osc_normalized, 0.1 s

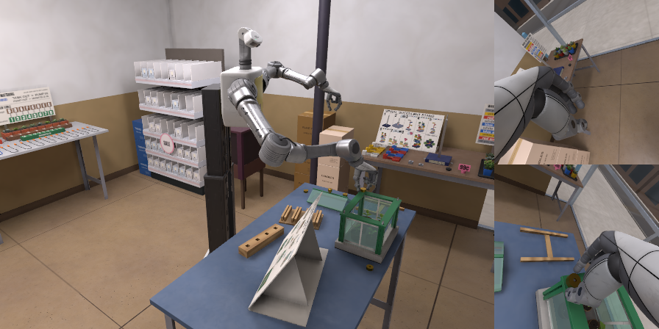R 654 -283 184, 0 -2 -100, 89 46 -1, 18, tips 15 27 135, 17 75 135, 7 48 76, -11 44 71. L 522 457 385, 0 0 -100, -98 -19 0, 18, tips 16 -34 134, 26 -68 135, 7 -68 135, -11 -44 71. Base. Camera 440 -1721 851, -20 91 -37, 98 21 -2

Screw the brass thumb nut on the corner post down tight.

[-0.002, -0.002, -0.001, 0.005, 0.000, 0.214, 0.65, 0.000, 0.000, 0.000, 0.000, 0.000, 0.000, 0.000, -0.002, 0.006, 0.000, 0.000, 0.000, 0.000, 0.000, 0.000, 0.000, 0.000, 0.000, 0.66, 0.000, 0.000, 0.000, 0.000, 0.000, 0.000, 0.000, 0.000, 0.000, 0.000, 0.000, 0.000, 0.000, 0.000, 0.000]
